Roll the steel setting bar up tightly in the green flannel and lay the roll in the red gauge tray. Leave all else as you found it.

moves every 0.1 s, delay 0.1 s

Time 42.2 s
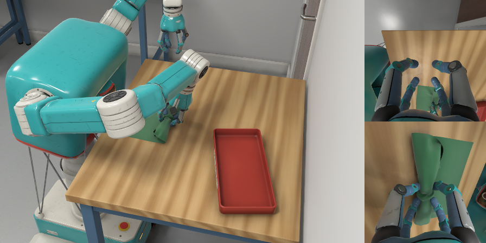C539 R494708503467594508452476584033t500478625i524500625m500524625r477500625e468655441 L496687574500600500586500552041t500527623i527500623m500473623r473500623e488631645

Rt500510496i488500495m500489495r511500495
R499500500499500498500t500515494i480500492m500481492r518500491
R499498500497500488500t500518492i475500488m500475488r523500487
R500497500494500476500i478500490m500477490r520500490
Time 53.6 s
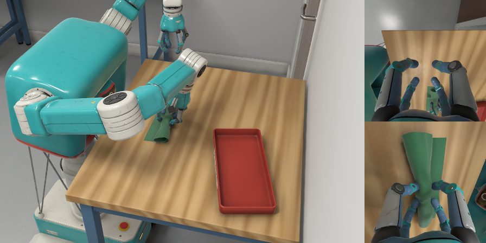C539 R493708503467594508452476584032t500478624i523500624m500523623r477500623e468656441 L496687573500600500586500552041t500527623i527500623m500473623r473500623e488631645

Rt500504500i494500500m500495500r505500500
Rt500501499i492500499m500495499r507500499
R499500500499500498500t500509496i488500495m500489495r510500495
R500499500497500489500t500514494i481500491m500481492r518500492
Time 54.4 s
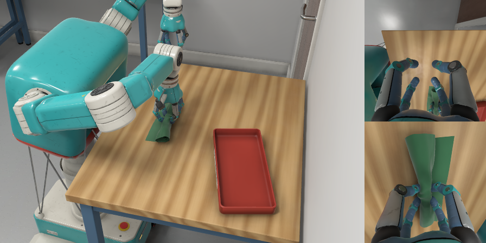C539 R493707503516599495449512585026t500480624i520500623m500520623r480500624e460644439 L496687573500600500586500552041t500527623i527500623m500473623r473500623e488631645

R493501502490500457500
R494503502492499463500t500510496i487500494m500488495r513500494
R496504501493499472500t500512495i485500493m500486494r515500493
R498502501496500484500t500513494i483500492m500484493r517500492
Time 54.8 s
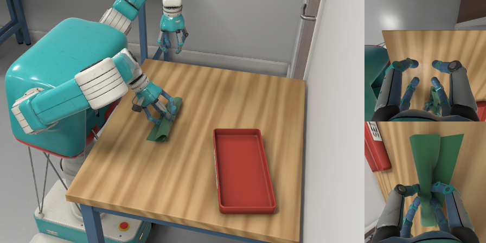C539 R492708504565574484465548581026t500480624i520500623m500519623r480500624e459636448 L496687574500600500586500552041t500527623i527500623m500473623r473500623e488631645

Rt500515493i481500491m500482491r519500490
Rt500516492i479500490m500480490r521500489
Ri479500489m500479489r522500488
Rt500516492
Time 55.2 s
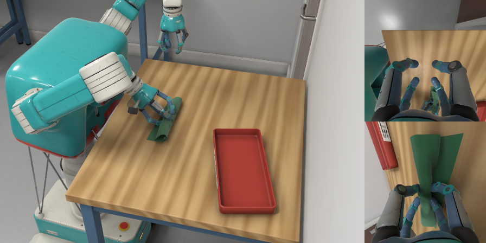C539 R492708504569570483468551580025t500480624i520500623m500519623r480500624e460635449 L496687574500600500586500552041t500527623i527500623m500473623r473500623e488631645

Rt500515493i480500490m500481491r520500490
Rt500507496i489500495m500490495r511500494e502504499
R499498500t500494499i505500499m500505499r496500498
R499497500t500487499i513500500m500513500r487500499
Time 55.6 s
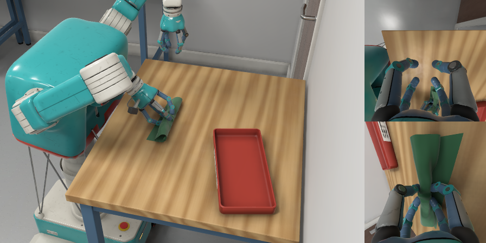C539 R491708504569571483468550580028t500479623i521500623m500520623r479500623e460636449 L496687573500600500586500552041t500527623i527500623m500473623r473500623e488631645

R499495500501500503500t500486500i514500500m500515501r486500500
R499493500503501514500t500491501r489500501
R502493499506501526500t500497500i505500500m500505500r495500500
R507493499509500535500i501500500r499500500
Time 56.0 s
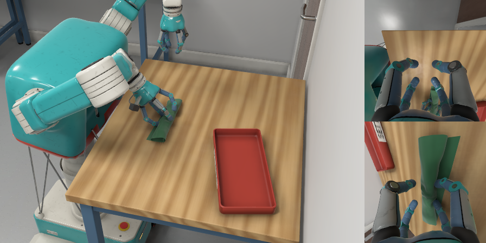C539 R491706503552584486459539583055t500466623i534500623m500534623r466500623e458637443 L496687574500600500586500552041t500527623i527500623m500473623r473500623e488631645

R509495498511500541500m500499500
R509498498511500543500
R508502499510500542500
R505504500509500536500
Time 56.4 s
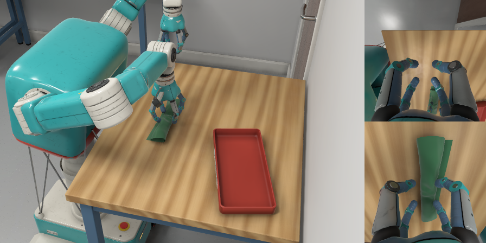C539 R494706503491600502449494586054t500466623i534500623m500533623r466500623e464649439 L496687573500600500585500552041t500527623i527500623m500473623r473500623e488631645

R502504500507500526500
R500502500503500513500
R499500500501500504500
hold
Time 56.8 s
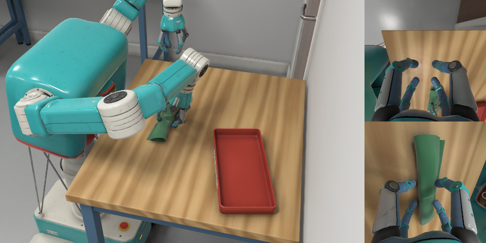C539 R494707503467594508452476584053t500466623i534500623m500533623r466500623e468656441 L496687574500600500586500552041t500527623i527500623m500473623r473500623e488631645

R499498500
R498499501t500505500i494500500m500494500r505500500
R494501502t500511500i488500500m500488500r511500500
R492502501t500511500i488500500m500488500r511500500
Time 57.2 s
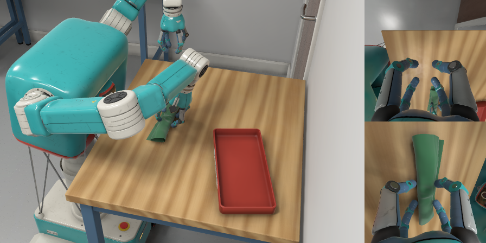C539 R493708503467594508452476585044t500471623i529500623m500529623r470500623e468656441 L496687574500600500586500552041t500527623i527500623m500473623r473500623e488631645

Rt500512500i488500500m500487500r512500500
R498500500i495500500m500494500r511500500
Rt500501499i493500499m500493499r506500499
R498501501499499500500t500506497i490500496m500490496r509500496
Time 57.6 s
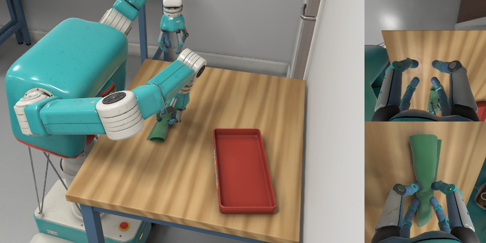C539 R492708503467594508452476585033t500477624i524500625m500523625r476500625e468656440 L496687574500600500586500552041t500527623i527500623m500473623r473500623e488631645

Rt500512495i482500493m500482492r516500493
R499500500499500497500t500517493i476500488m500475487r524500488
R500499500497500486500i477500489m500476488r523500489
R500498500494500474500t500513495i482500492m500480491r518500492
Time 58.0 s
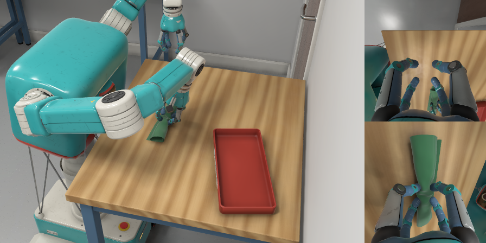C539 R492708504476597506450482585029t500479623i521500623m500522624r478500623e466653440 L496687573500600500586500552041t500527623i527500623m500473623r473500623e488631645

R499499500491500464500t500513494i481500491m500479490r519500491
R497500500489499458500t500514494i479500490m500478489r520500491
R495503500489499456500t500515493m500476488r521500490
R494505501490500458500i478500489
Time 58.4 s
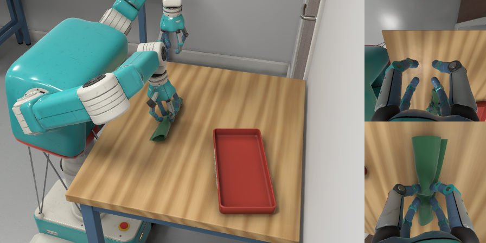C539 R492707503535593491453526584026t500480623i520500623m500520623r479500623e458640440 L496687574500600500586500552041t500527623i527500623m500473623r473500623e488631645

R495506501492500464500
R497505501494499473500e513501522
R499503500497499486500e512508511
hold
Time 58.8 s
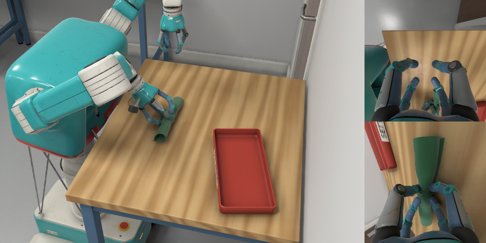C539 R491708504569571483468550580025t500481622i520500623m500519624r479500623e461637448 L496687574500600500586500552041t500527623i527500623m500473623r473500623e488631645

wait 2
R500500500t500513494i479500489
R499500500t500507497i487500493m500486493r513500494
R498498501t500495500i501500498m500502498r499500498
R498497501501500502500t500487501i512500500m500513500r489500500
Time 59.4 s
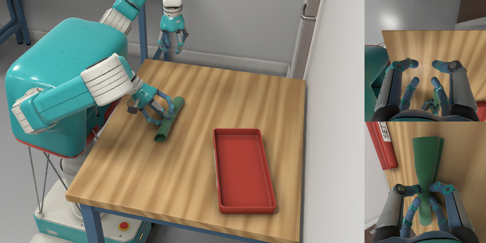C539 R491707504569571483468550580025t500481622i520500624m500519624r479500623e461637449 L496687574500600500586500552041t500527623i527500623m500473623r473500623e488631645

R500495500503500511500t500486501i514500500m500515500r487500501
R502493499505501523500m500512500r488500501
R505492498508501534500t500496500i506500500r494500500
R508493498510500540500i501500500m500502500r498500500
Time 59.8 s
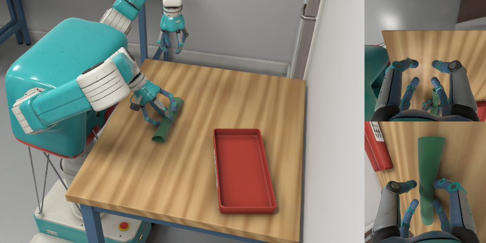C539 R491706503549586487458537583052t500467623i533500623m500532623r468500623e458640441 L496687573500600500586500552041t500527623i527500623m500473623r473500623e488631645

R510496499511500543500
R509501499511500543500
R506503499509499537500
R502504499507499529500
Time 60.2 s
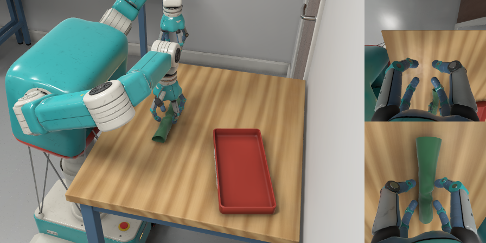C539 R494706503487599503449491585054t500466623i533500623m500534623r467500623e466652440 L496687574500600500585500552041t500527623i527500623m500473623r473500623e488631645

R500502500504500516500
hold
hold
R497501501t500504500i495500500m500496500r504500500
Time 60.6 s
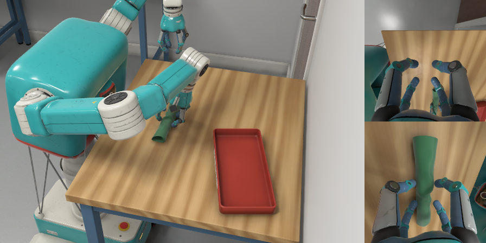C539 R494707503467594508452476584054t500466623i533500623m500534623r467500623e468656441 L496687573500600500586500552041t500527623i527500623m500473623r473500623e488631645

R496503501t500512500i488500500m500488500r512500500
R497502501t500512500i488500500m500488500r512500500
Rt500512500i487500500m500488500r512500500
Rt500504499i496500499m500496499r504500499
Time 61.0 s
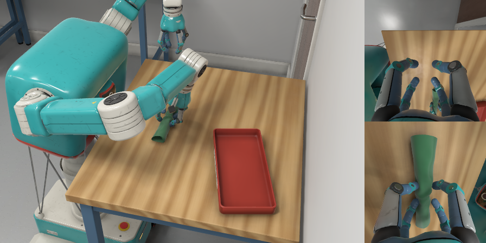C539 R493708503467594508452476584034t500477624i523500624m500524623r476500624e468656441 L496687573500600500586500552041t500527623i527500623m500473623r473500623e488631645

Rt500509496i488500495m500488495r512500495
Rt500515494i479500490m500480491r520500491
R499499500500500498500t500516493i478500489m500479490r522500490
R500497500497500488500t500511495i484500493m500486494r516500493
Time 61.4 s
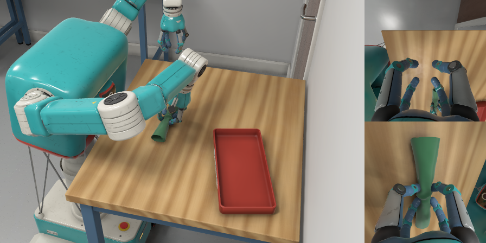C539 R493708503467594508452477584026t500480623i520500623m500519622r479500623e468656441 L496687573500600500586500552041t500527623i527500623m500473623r473500623e488631645

R500496500494500476500t500512495i484500493m500486494r516500493
R497497500492500466500
R495497501490500459500t500513494i483500492m500485493r518500492
R494498501489500457500t500514494i481500491m500483492r519500491
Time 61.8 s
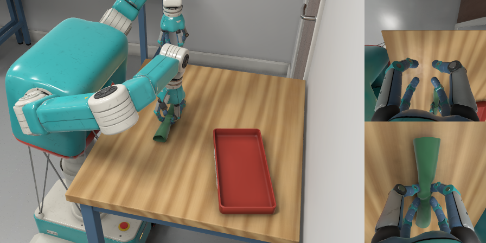C539 R493708503508600497448506585026t500480623i520500623m500519622r479500623e461645438 L496687573500600500586500552041t500527623i527500623m500473623r473500623e488631645

R493501502490500458500t500515493i479500490m500481491r521500490
R494502502492499463500
R496503501493500471500
R498502501496500484500t500513494i482500492m500484493r518500492
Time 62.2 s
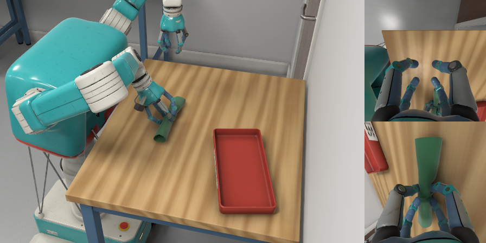C539 R492708503562577485464546581025t500480623i520500623m500519622r480500623e460636448 L496687574500600500586500552041t500527623i527500623m500473623r473500623e488631645

R499500501499500495500t500511495i484500493m500486494r516500493
Rt500513494i482500491m500484493r518500492
R501499500t500514493i480500490m500482491r520500490
Rt500515493i479500489r521500490
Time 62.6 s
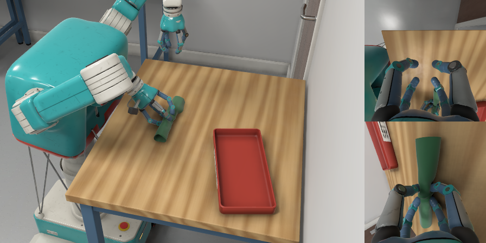C539 R492708504569570483468551580025t500480623i520500623m500519622r480500623e460636449 L496687574500600500586500552041t500527623i527500623m500473623r473500623e488631645

Rt500513494i481500491m500484492r519500491
R499499500t500503497i493500496m500494497r508500496
R498498500t500492499i507500499m500508500r493500499
R498496500t500487500i513500500m500514501r487500500
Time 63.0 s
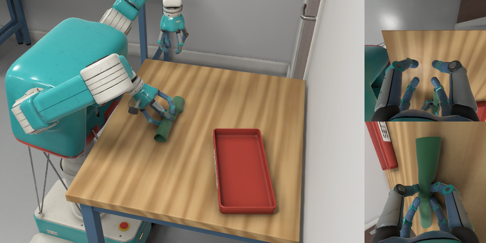C539 R492708504569571483468550580027t500479623i520500623m500519622r479500623e460636449 L496687574500600500586500552041t500527623i527500623m500473623r473500623e488631645

R498494501501500503500t500487500i514500500m500515500r487500500
R498494501503500511500t500492501m500510501r491500501
R500495500505500519500t500498500i504500500m500504500r497500500
R503495499506500526500
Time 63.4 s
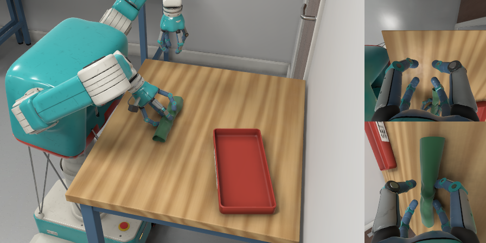C539 R491706504560578485463544582054t500466623i534500623m500534623r467500623e458637444 L496687574500600500586500552041t500527623i527500623m500473623r473500623e488631645

R505496499507500529500
R506499499508500530500
R505502499507500528500
R502504500506500524500
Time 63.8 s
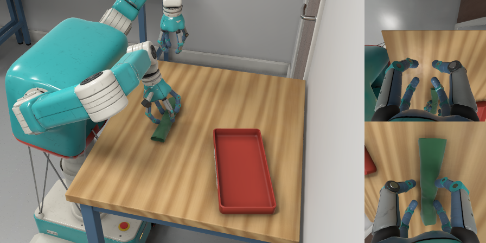C539 R493706503521598495450515585054t500467623i534500623m500534623r467500623e460644438 L496687573500600500586500552041t500527623i527500623m500473623r473500623e488631645

R500504500504500517500
hold
hold
hold
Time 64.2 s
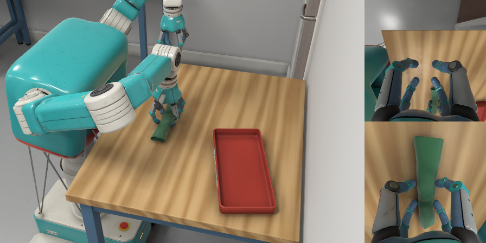C539 R492708503500600500448500585054t500467623i534500623m500534623r467500623e463648438 L496687573500600500586500552041t500527623i527500623m500473623r473500623e488631645

R499502500t500507500i493500500m500493500r507500500
R498504500t500511500i488500500m500488500r512500500
R498503501t500511500i488500500m500488500r512500500
R499500501500500500500t500512500i488500500m500488500r512500500
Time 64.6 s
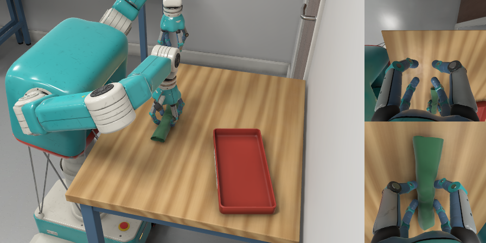C539 R492709503501600500448500585039t500474623i527500623m500527623r474500623e463649438 L496687573500600500586500552041t500527623i527500623m500473623r473500623e488631645

Rt500504499i493500498m500492498r507500498
Rt500514493i479500490m500478490r520500490
Rt500523487i467500481m500466480r532500481
Rt500525486i465500479m500464478r534500479
Rt500524487i466500480
